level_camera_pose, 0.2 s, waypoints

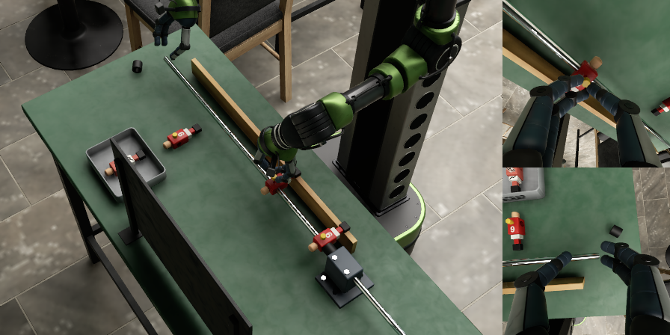R -207 1409 1363, -41 87 -28, -57 0 82, 42, tips 0 -30 145, 12 29 147, -12 29 147. L 66 1427 981, -1 100 4, -95 -3 30, 0, tips 0 9 146, 12 -12 147, -12 -2 144. Base. Camera 1530, 1 82 57, 100 -1 0
R448852591459587472443500582042t500500500i500500500m500500500 L517857495499600504405497530000t500500500i500500500m500500500 B500500500

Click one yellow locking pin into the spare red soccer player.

L517859495499600504405497530000t500490495i500515493m500503499
